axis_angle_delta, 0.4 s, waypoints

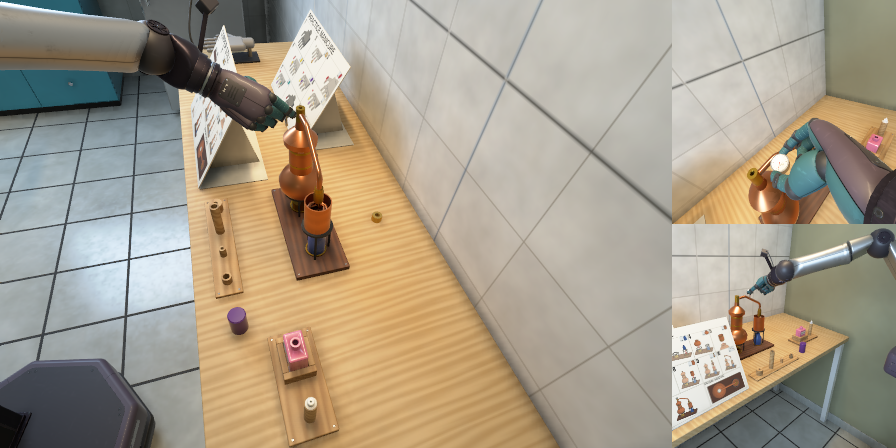R 715 385 336, 55 53 -64, 69 -72 0, 14, tips 15 26 124, 16 65 125, 6 45 62, -10 43 56, -22 42 51. Base. Camera 743 -242 724, 10 65 -75, 99 -7 8

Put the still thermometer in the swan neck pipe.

position: 2.1 1.4 3.2; rotation: 0.53 -0.84 0.05 0.2; gripper: 0.0; thumb: 0.1 1.3 -0.4; index: 0.2 -1.4 -0.4; middle: 0.0 0.0 0.0; ring: 0.0 0.0 0.0; little: 0.1 -0.1 0.1
base: 0.0 0.0 0.0
